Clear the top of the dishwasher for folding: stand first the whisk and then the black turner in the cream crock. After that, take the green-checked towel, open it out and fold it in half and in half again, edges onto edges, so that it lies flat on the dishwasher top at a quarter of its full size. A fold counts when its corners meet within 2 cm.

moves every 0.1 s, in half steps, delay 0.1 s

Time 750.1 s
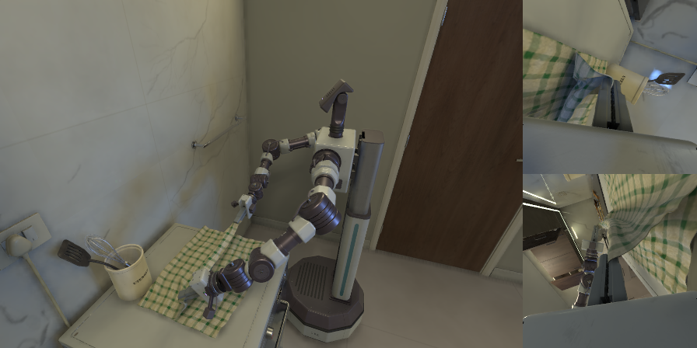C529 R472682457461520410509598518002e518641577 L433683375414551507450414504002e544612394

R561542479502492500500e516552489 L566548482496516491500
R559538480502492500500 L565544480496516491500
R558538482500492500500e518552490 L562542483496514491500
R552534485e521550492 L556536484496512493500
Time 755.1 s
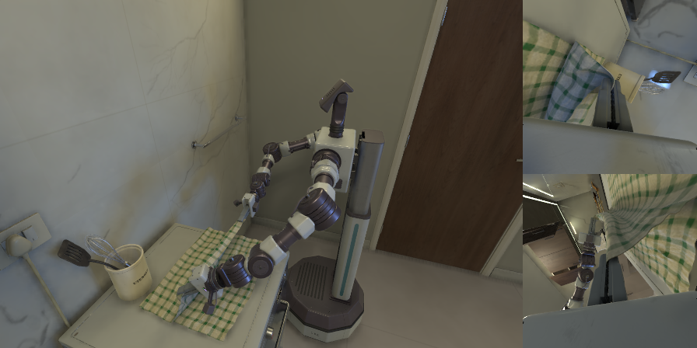C529 R477679457464520409508598518002e520646581 L432680376413549506451413503002e543609395

R567554478502490500500e510530478 L564558483498518488500
R563548479502490500500 L560552484496518489500
R560544482502492500500 L558550484496516489500
R552538483500494500500 L554544485496514491500
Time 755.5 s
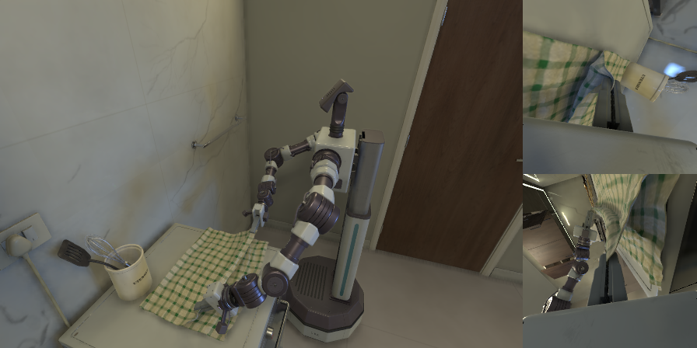C529 R490691452472521406507598520002e522653578 L445693372419557515444418512002e543612394

R548534484498494500500 L548540486496512493500
R538528488 L539530490499506494500
R529520492496500501500 L527520494503502495500
R522512496 L520512496
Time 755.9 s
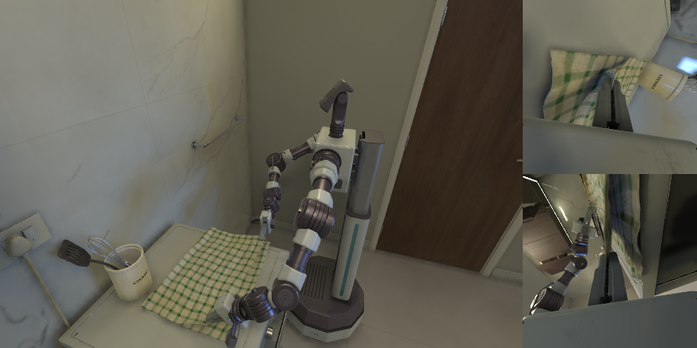C529 R499698448474520405506598519002e525660575 L454701369424562520441421517002e542617394

R514508497498500500500 L514508497502500498500
R508504500 L508502500
hold
L503496504
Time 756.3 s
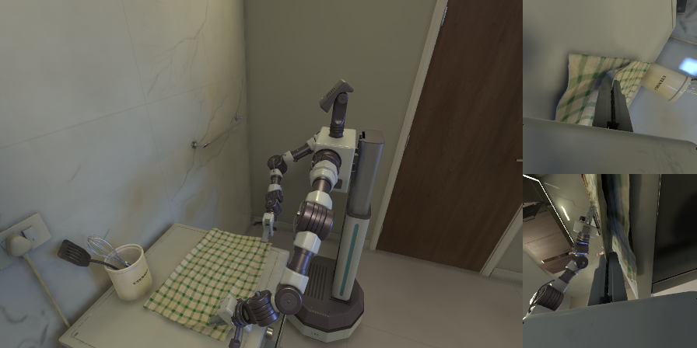C529 R501700448474518405506598517002e527664575 L456703368425562521440422516002e541619394

hold
hold
R496488503 L498488502
R491476504 L493476504
R482456510500502500500 L487458507500498500500
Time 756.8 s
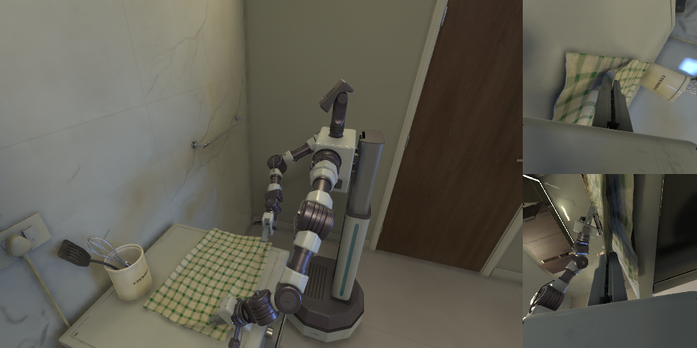C529 R500699448474518405506598517002e526663575 L455701368425562521440422516002e542619394

R474440514 L480444510500496500500
R468428515500502500500 L476434513
R466426513500502500500 L474432514498496500500
R466426513500502500500 L474432512
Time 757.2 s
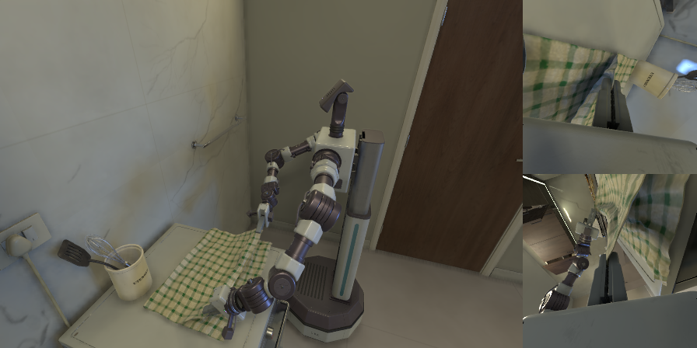C529 R494686450473518405506598517002e523656578 L451690370424562519439422514002e544610394

R464426516 L473432510500496500500
R464426516500502500500 L473430510
R466426515 L476430511500496500500
R466426515500502500500 L476430511
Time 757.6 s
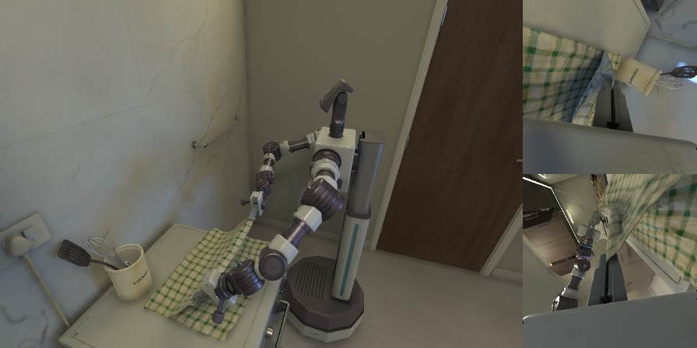C529 R486671453472518406506598517002e519645582 L444676372424562517439422513002e545601396

R466428515500504500500e488442502 L476432511500496500500
R466430513 L476434511
R470432512 L478440511500496502500
R480450510 L483454508
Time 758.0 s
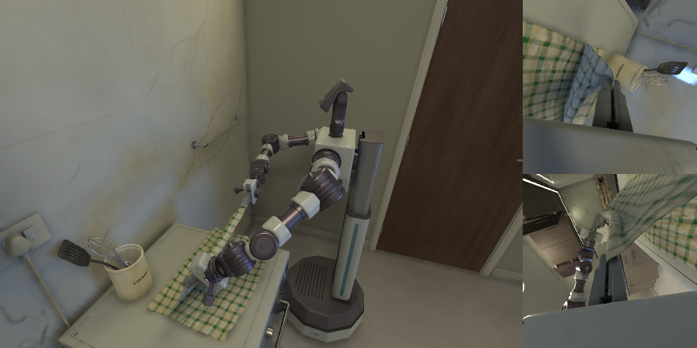C529 R478656456470518406507598517002e517633584 L438662374423562515439422511002e545594398

R489466506500502502500 L491468506
R496484503 L498484502
R500494502
hold
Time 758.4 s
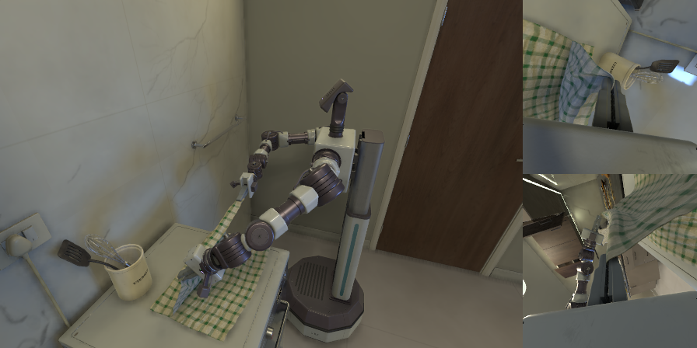C529 R475650457469518407506598517002e517628585 L436657375423562514439422511002e545591399

hold
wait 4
L503498504
R497494505500502500500 L495494505498498502500
R485488507498506500500 L482486510499494506500
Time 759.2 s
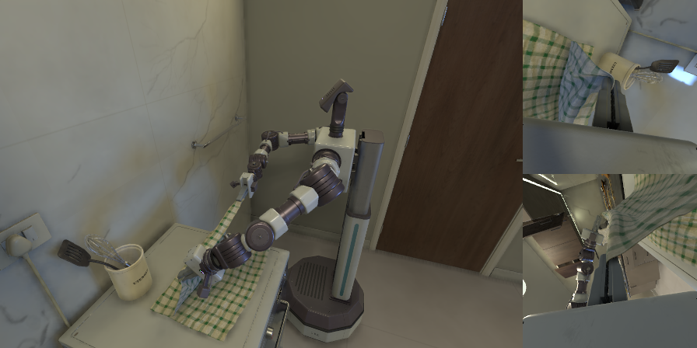C529 R475650457469518407506598517002e517628585 L436657375423562514439421511002e545591399

R466482515498510500500 L462474516501490514500
R447474521496516503500 L443466522500486520500
R438468525495522505500 L430460525499482525500
R434466526493524506500 L424456528499482527500
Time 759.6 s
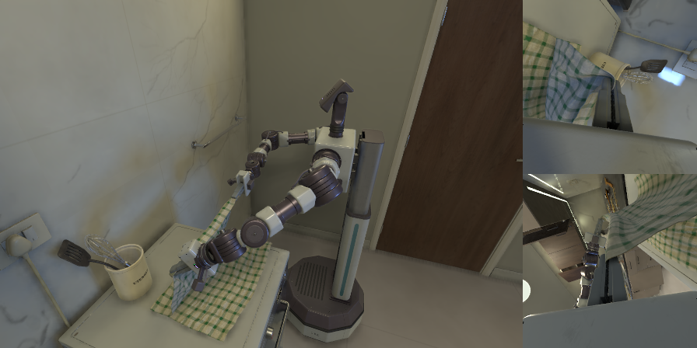C529 R468647460462516409506599514002e517628585 L428653377417555509446416507002e543592399

R434466526493522504500e500494492 L424454526500482529500
R434464526495522503500e500492488 L426454526500482529500
R438466525495522503500e499494486 L432456526500482529500
R446470523495520503500e499494486 L440460525499482525500
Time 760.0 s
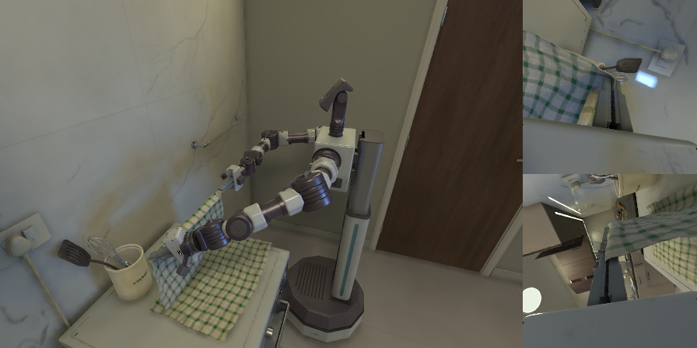C529 R453640465447510416505599509002e516627584 L411644383407537497463407501002e537598399

R450470523495518503500 L445460522499484523500e462564504
R455474521495516503500 L454466516500486520500e457542511
R463478518496514503500 L464470512500488518500e457510519
R478486513498510502500 L476478513500492512500e465496519
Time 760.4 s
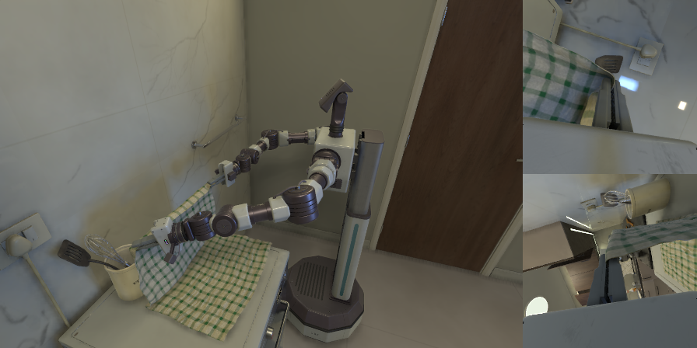C529 R442634469437506423504600504002e516625582 L398637387403522486478402497002e530608400

R501494504500502500500 L500490508500500502500
R524506495502492500500 L524508497500506492500
R544518485504486497500 L543522491501512484500e524494489
R555526480505482497500 L554530487499516478500e527478490
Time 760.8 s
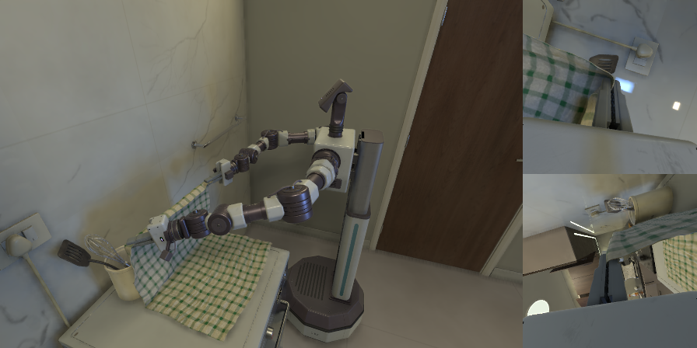C529 R440633470435506424504600504002e516625582 L395636388403520485480402497002e528609401

R561530481505478495500 L562536483499518474500
R563534481505476495500 L568542484500520471500
R565534478507474494500 L570546483500520469500
R567534478507474496500 L570546482500520469500
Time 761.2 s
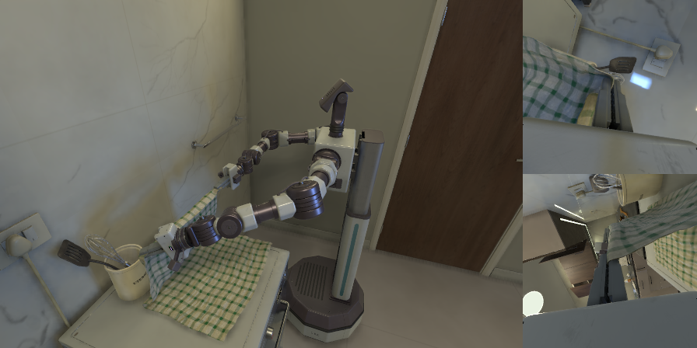C529 R452640466447510416506599509002e516627584 L407644384407537497463407501002e535602399

R567534478507476496500 L570546482500520469500
R565532480507476494500 L566542482500520471500
R552524485505480495500 L552530487501516477500
R537518490504486497500e501496494 L539522492501510484500
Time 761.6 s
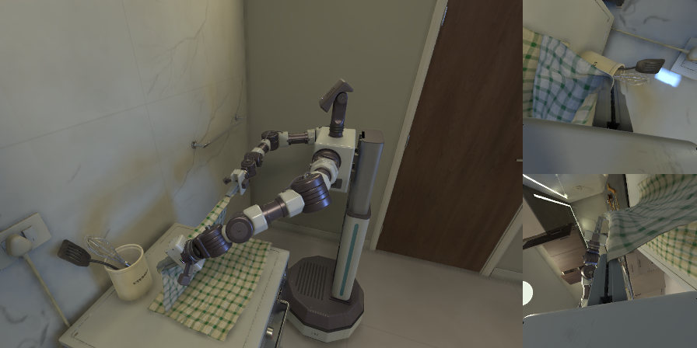C529 R465647461464516408507599515002e517628585 L420654380418556510444417508002e538597399

R520508496 L522510498500506490500
R510500500502498500500 L511502502499502496500
hold
hold
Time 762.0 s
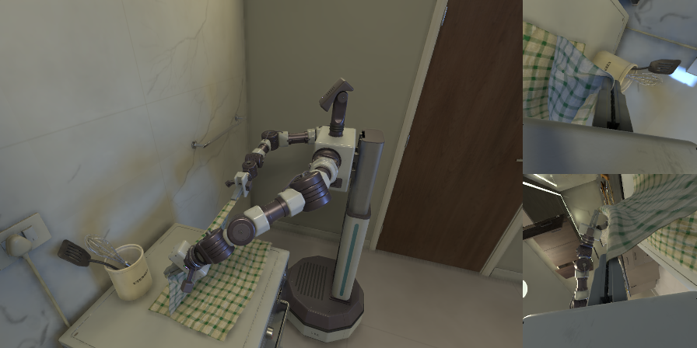C529 R470650459470518406507598517002e517628584 L425657378423563514438422510002e537596399

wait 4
R502498502
hold
hold
R502496502 L503494504
R493492506500504500500 L493488507509496504500
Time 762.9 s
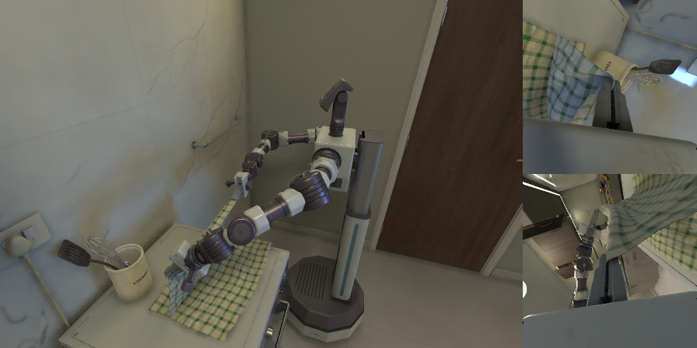C529 R470650459470519407507598517002e517627584 L425657378423563514438422510002e537596399

R482484510498506502500 L482482510519490510500
R470476514498510502500 L469474517528486517500
R460470516498512502500 L459464521535482521500
R457468517496514503500 L455460521541480522500
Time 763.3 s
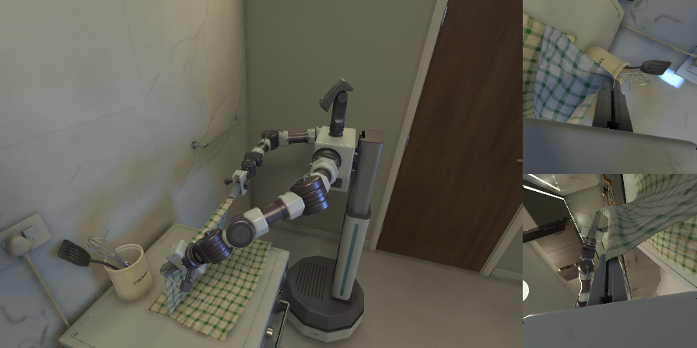C529 R466647461466518408507598516002e517627585 L420654380419556516443418497002e537600398

R459470517496514503500 L455460520541478522500
R457468519496514501500 L455462520539478522500
R459468519496514501500 L457462521539480522500
R459468519498514502500 L459462519539480522500
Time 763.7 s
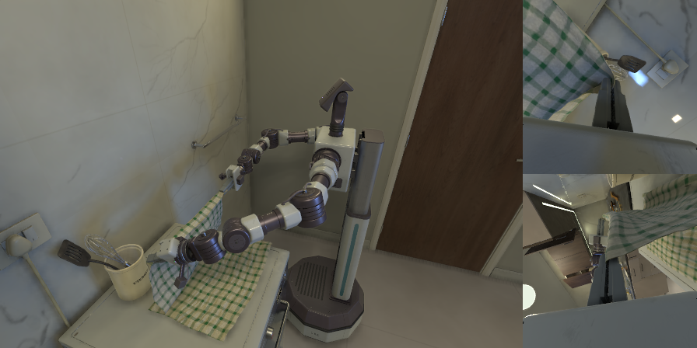C529 R456641464457515411507599513002e516625585 L410646384409537517459416464002e536610397

R464472516498514502500 L464464516539480521500
R486486509 L487482507531486514500
R512504500500498500500 L514500497520494508500
R537518490502490500500e499504496 L538518488511500502500
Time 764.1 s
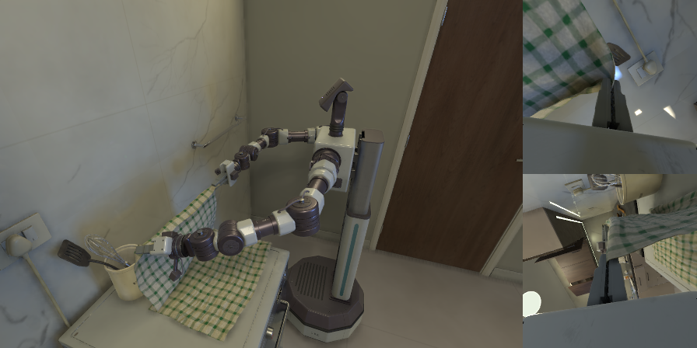C529 R448636467449513415507599511002e516623584 L402641387403521512476425438002e533617397

R550526484504486497500 L552530487508504498500
R556530482504484497500 L556536484507504496500
R556530482504484497500 L556532482505506495500
R556534482504484499500 L554536487505506495500
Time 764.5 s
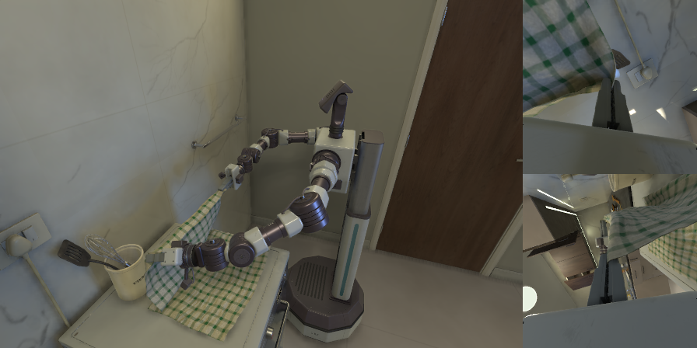C529 R457642464457515411507599513002e516624585 L411647383403520515475430433002e538612396

R552532483504484499500 L552534485505506495500
R544524487502486498500 L545530489505504495500
R535516491502490498500 L533520491504504497500
R520508496 L520508496
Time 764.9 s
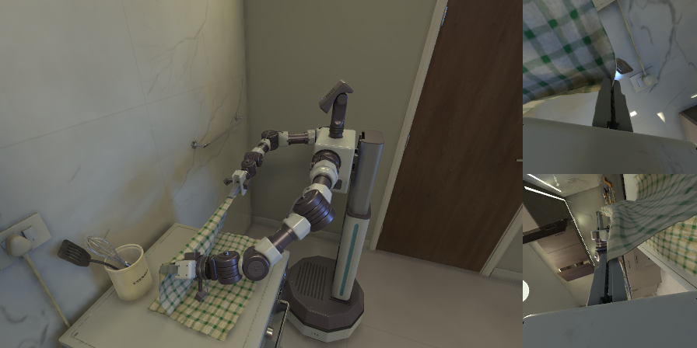C529 R467649460467518407507598516002e517628585 L421654380405524519470434431002e540610396

R508502500
hold
hold
hold
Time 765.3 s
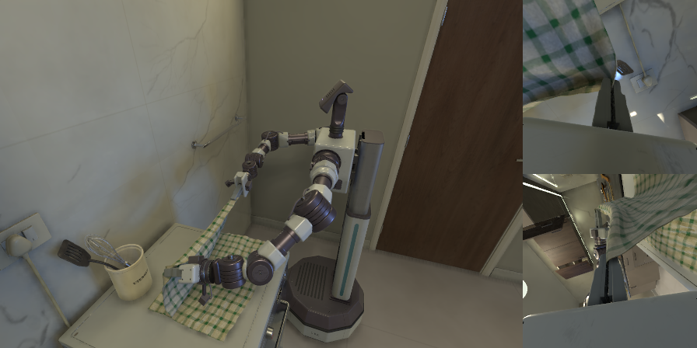C529 R469650459469518407507598517002e517629585 L423656379405524520469435431002e541611395

L504498501
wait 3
R504498501
hold
hold
R488488500500504500500 L486486503500498500500
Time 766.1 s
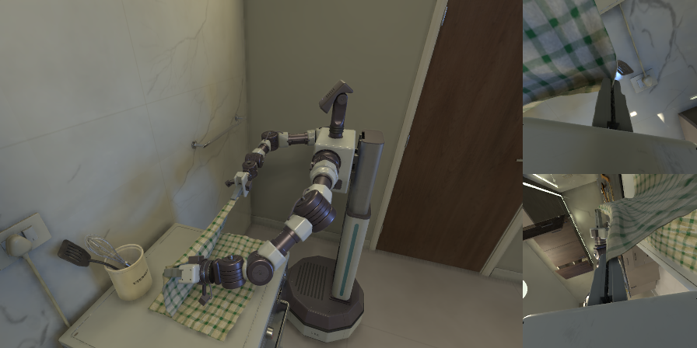C529 R469650459469518407507598517002e517629585 L423656379405524521469435431002e541611395

R469476500498510502500 L466474503498496502500
R449464502498516502500e499480478 L445464503496494503500
R439458502496522503500e498478472 L433458504496494503500
R443462502496520503500 L437458503496494503500
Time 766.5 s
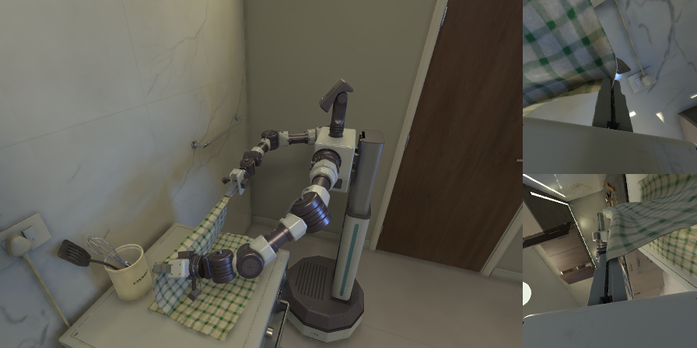C529 R461644459461517409507599515002e516626582 L413650379404523517472433431002e538613396

R458472496498516502500 L453470501496494503500
R494492491500502500500 L491492494496498501500
R534522485502490498500 L529524490497504496500
R554538483504482497500 L552538485495506495500
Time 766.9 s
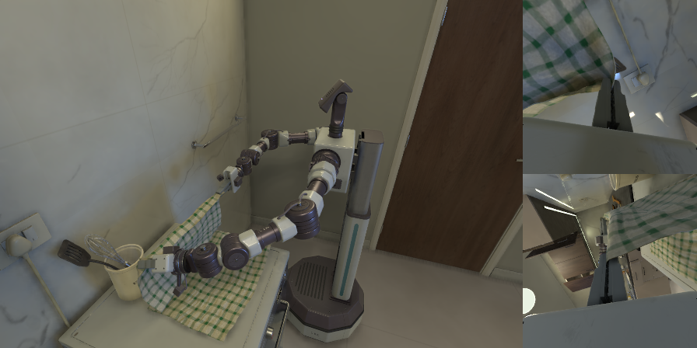C529 R455642457456516412507599514002e516624578 L406648378404523515473432432002e533620398

R558540482504480499500 L556540486495508495500
R550536486504482499500 L547538490497508495500
R538528488502486498500 L535530493497506496500
R521514494 L520516498
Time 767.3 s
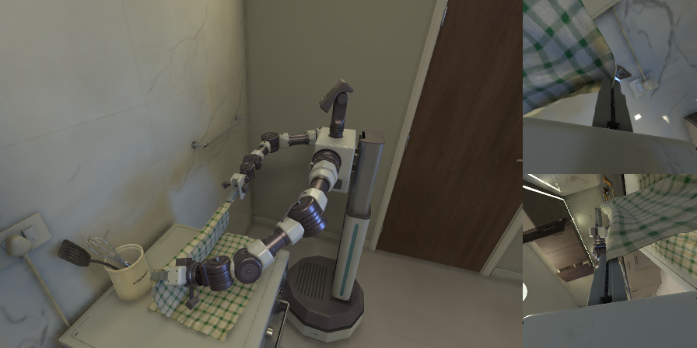C529 R466650453467518407506598517002e516628578 L416656375406527520467431436002e536617397

hold
R505498503
hold
hold
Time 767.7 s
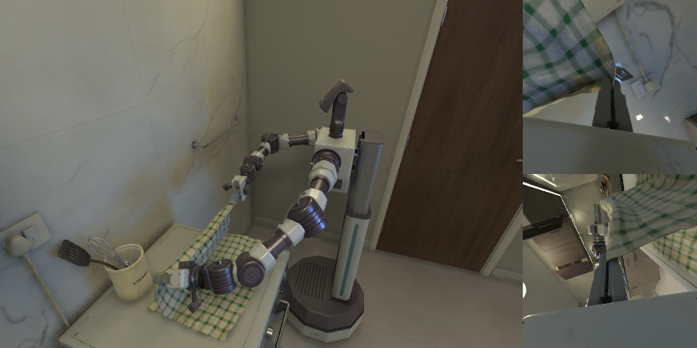C529 R467651453469518407507598517002e516630577 L417658375406527520466431436002e536617397

hold
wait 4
R489490506500504500500 L493486507498498500500
R470480514498510502500 L480474512496496503500
R450466525496518503500e499486496 L465460517495492505500
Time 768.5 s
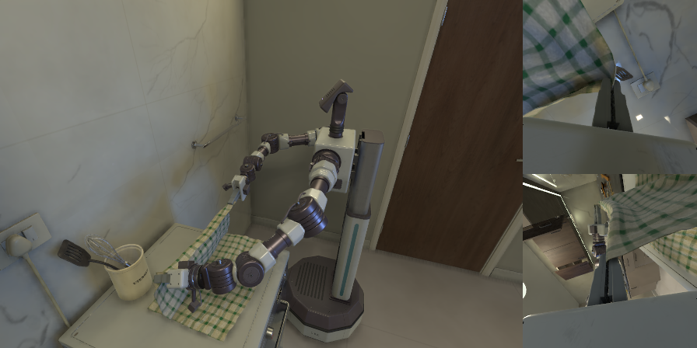C529 R466651453468518407507598517002e516629578 L416657375406527520467430437002e536617397

R433456532495526505500e499482496 L452452524493490506500
R425452534493528506500e498486488 L446446525493490506500
R425454534493528506500 L448448525493490506500
R436458527495524503500 L457452519493492506500
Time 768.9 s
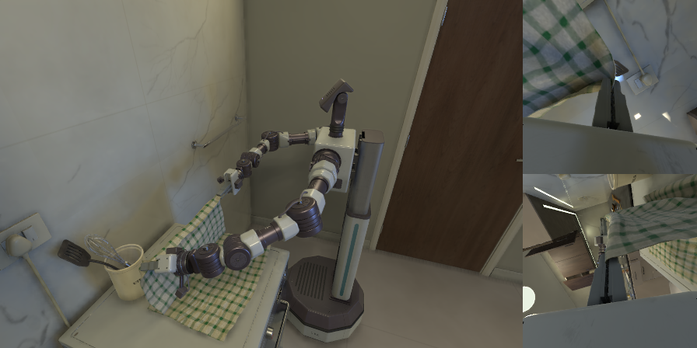C529 R452643459453513413506599512002e516626578 L405648379404524512473426438002e533619398

R452468522496520503500 L469462519493494504500
R488494511498508500500 L498490511494500501500
R520520498500496500500 L526516499493504497500
R546540486504488499500 L548538486493508493500
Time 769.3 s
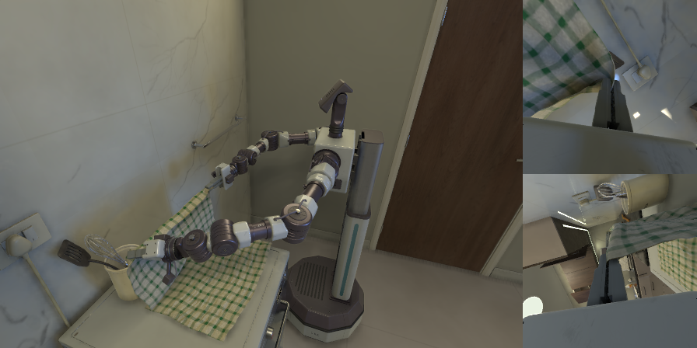C529 R442637463442510419506599508002e516625577 L398641382403522508478423440002e528626400

R558552482505484497500 L558550486492510491500
R561558481505482495500 L563556487492512491500
R561560481505482495500e504524497 L563558489492514491500
R563564481505484497500e502520491 L565558487488514490500
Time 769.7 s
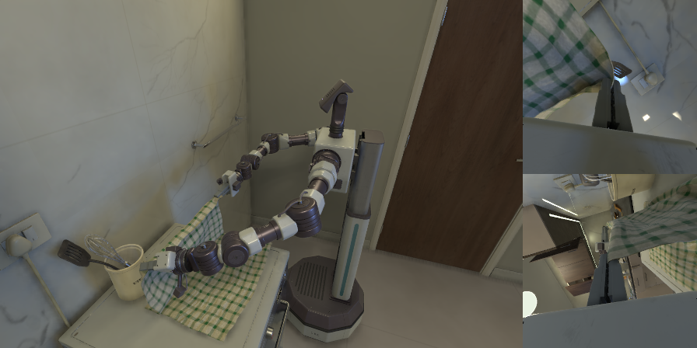C529 R452648459451514414507599512002e516630578 L408652379405528513469421447002e534617397

R569568480505484497500e505528493 L569562486481512490500
R574568481505486497500 L571564485477512488500
R574570483505488497500 L571566485475514487500
R574570483505488497500 L571566485475514487500
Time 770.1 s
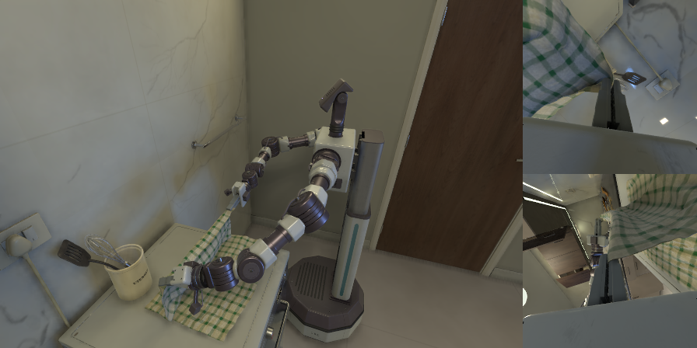C529 R466662455461518410508598516002e517636578 L421665375409538517458418460002e536612397

R572568483506488499500 L569566486475514489500
R570566483504490499500 L565560487476516491500
R569564486502492500500e512542487 L563558489476518491500
R567560488500494500500e512540487 L563556491476518493500
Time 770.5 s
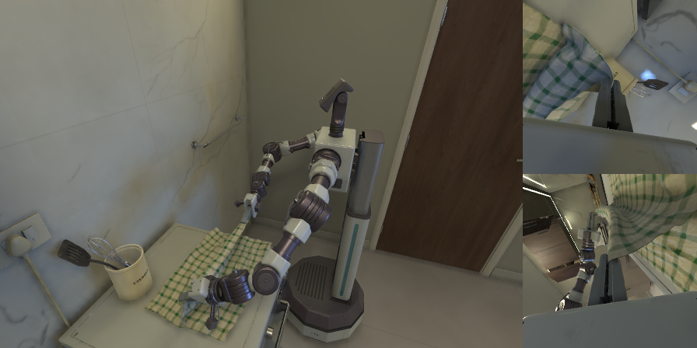C529 R481677451469521407507598520002e519645577 L435679372415549519448417480002e538612396

R567558490500494500500 L563556491476518493500
R565556491500494500500 L559552490476518493500
R562554491500494500500 L557550490476518493500
R549544492 L552544493482514493500
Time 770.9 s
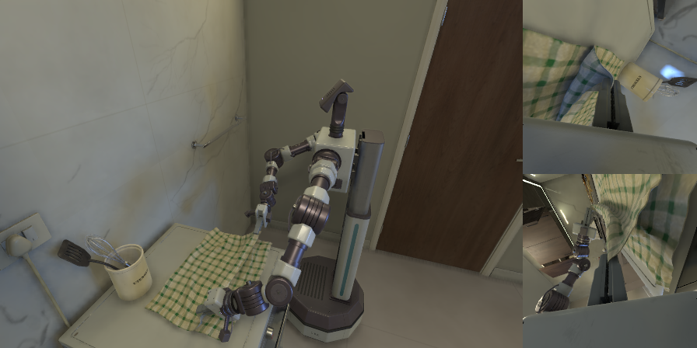C529 R495690448473521406506598520002e522655576 L447692369420557520442418502002e538615396

R538532494 L543532493487510497500
R528522496498500500500 L537522492490506500500
R522518498496500501500 L533518493492506500500
R516512499e518532496 L528514496
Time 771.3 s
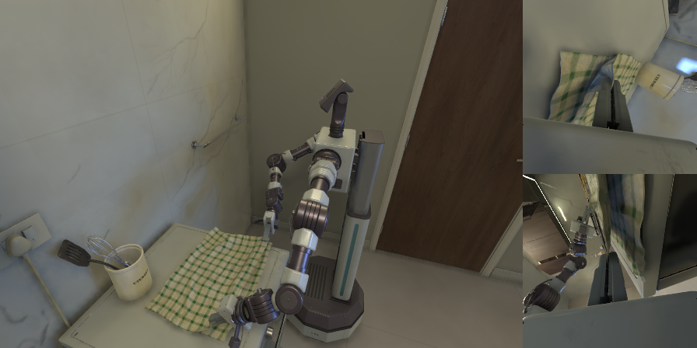C529 R503698447474521406506598520002e526662574 L457699367423561520441421516002e538618395

R512508500498500500500e518530498 L518510498498502498500
L510502500
R504500501
hold
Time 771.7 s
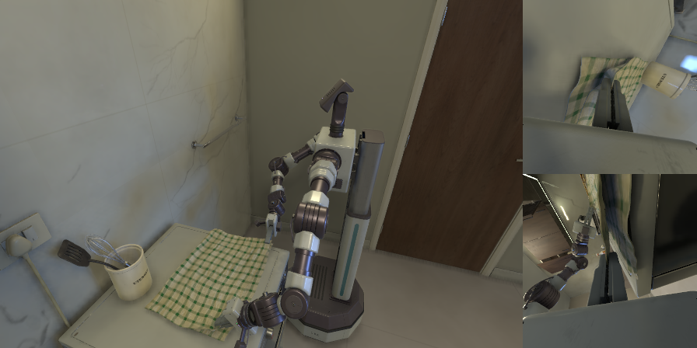C529 R505700446474519405506598518002e529667575 L460702366424562520441422519002e539620395

hold
hold
R502498502500500500520 L503498504498500500520
hold
R502498502 L502496502
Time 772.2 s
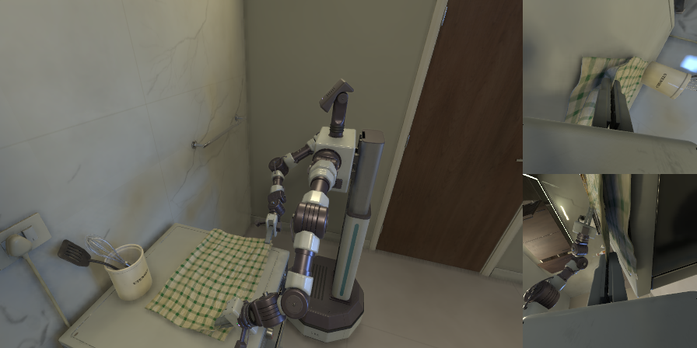C529 R505700446474519405506598518003e529667575 L461702366424562520441422519005e539619395

hold
hold
hold
R502496502
R504496507 L506494501
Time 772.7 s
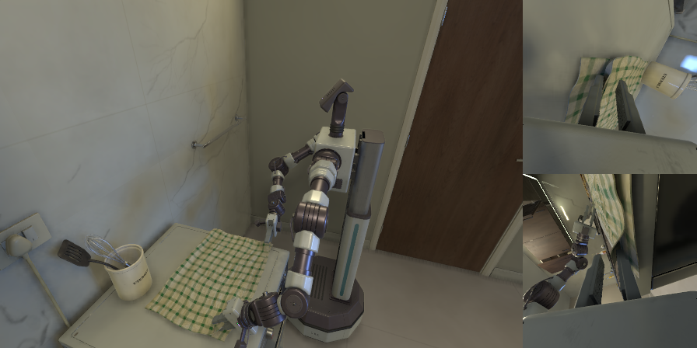C529 R505700446474519405506598518022e529667575 L460702366424562520441422520022e539619395

R505498513 L512490498
R509498525 L521482494
R511498534 L529476492
R511496545 L535470491498502500500
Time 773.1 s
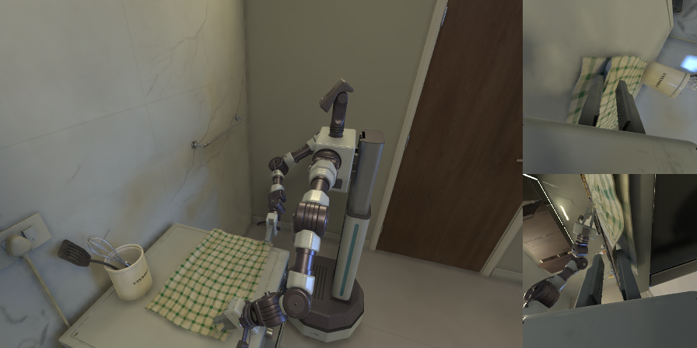C529 R506700449474519405506598518022e529667577 L462701365424562520441422520022e539618395

R510496549500502500500 L535466493496504499500
R503490555500506500500 L529456500487510495500e490452510
R495484556500510502500 L519446512476516491500e481420518
R486476560502514502500 L507436525466524485500e468394535
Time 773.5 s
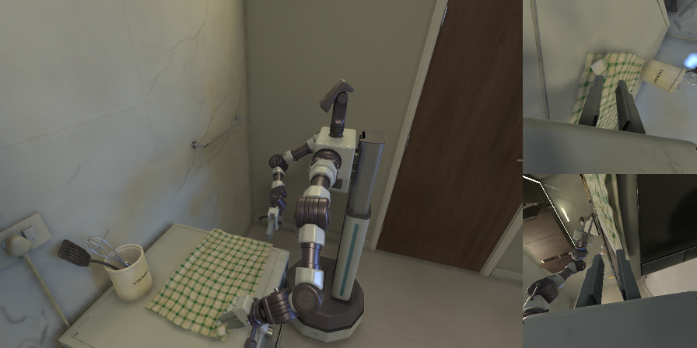C529 R507699459472519406506598518022e529667587 L469694363426564519440424525022e539611396

R478472562502518500500 L501432536461528481500
R467472560502518500500e498480539 L496440548461534481500
R458476554502518500500e497478533 L489454555463538481500
R447478548502520500500e497480525 L485470564465542481500
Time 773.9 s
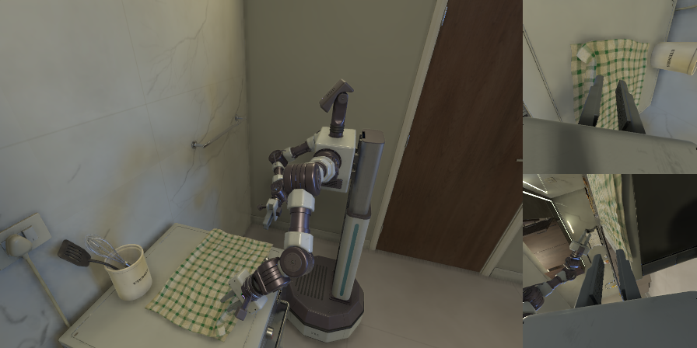C529 R502694472461521410508598519022e530664598 L469681370438577514441442555022e530588406

R438480544500520500500e496480521 L482482573469544480500
R435480542500518500500 L481488577471546479500
R433480542500518500500 L480488580473548479500
R433480542502520500500 L480488580473548479500
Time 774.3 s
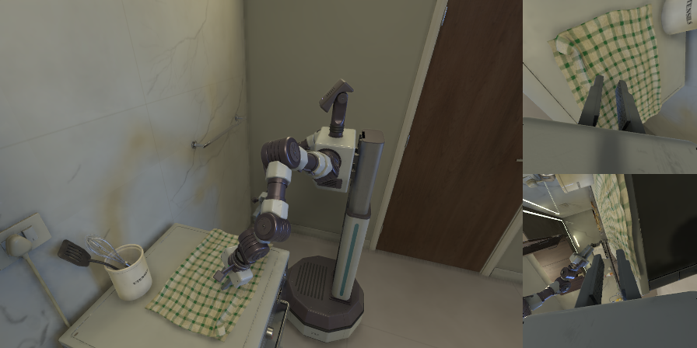C529 R489690481449521417511598518022e529660604 L465677384454588511457467584022e515576424

R435480542502520500500 L481488575475546479500
R446484536502516500500 L487492564479540480500e457492576
R453486528500514500500 L489494553484536483500e500472539
R457490521500512500500 L492496551486536482500e533456503
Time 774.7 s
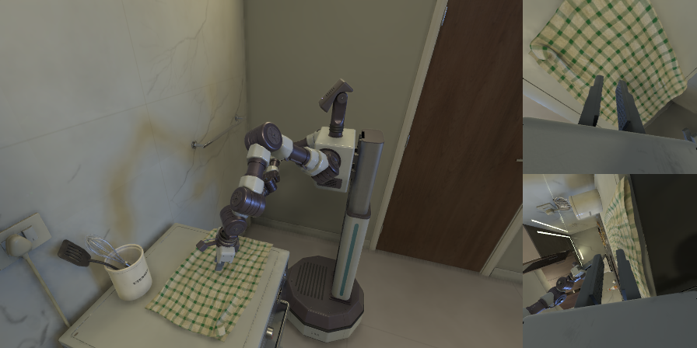C529 R475686490439523424514597517022e529656606 L460675400471595507484488598022e504572443

R453490522502512500500 L491492557488540480500e537462492
R450488523502514500500 L491492565487544476500e518480500
R448490525500514500500 L489492564489544476500e501494506
R455492521500512500500 L491494553490538480500e491504508
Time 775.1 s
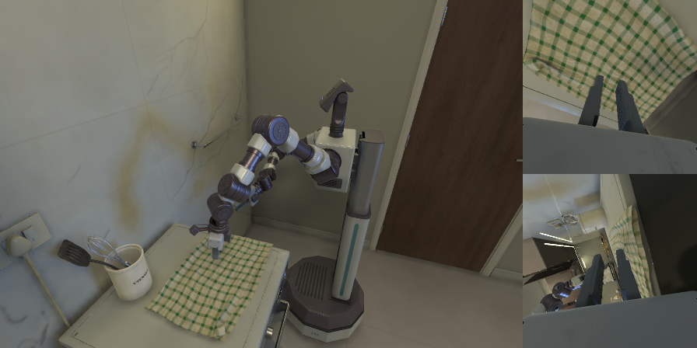C529 R465684494432523431516597517022e527654606 L458674412487599504513498599022e510564444

R469494517502508500500 L495496536493526485500e487508507
R486494509502504500500 L500498520496516491500e489510506
R496494503500502500500 L504498507497508496500e490508502
R502498502 L505498503
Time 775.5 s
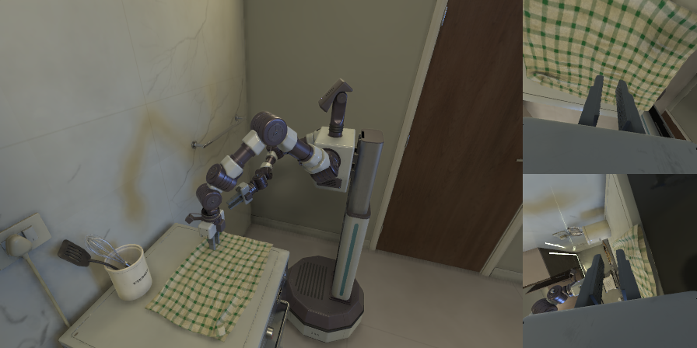C529 R457683498428524435518597516022e526652605 L456674421499600500534500594022e509564445

R502498502 L502496502500500500500
hold
hold
hold
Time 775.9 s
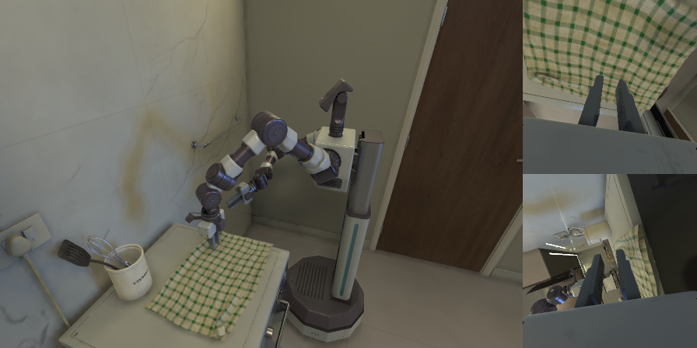C529 R457683498428524435518597516022e527652605 L456674421500600500535500594022e509564446

hold
R504502501e497502496 L504502501e496512501
R502514502e497514496 L504514501e494522501
R502530502e499530496 L502530502e494538499
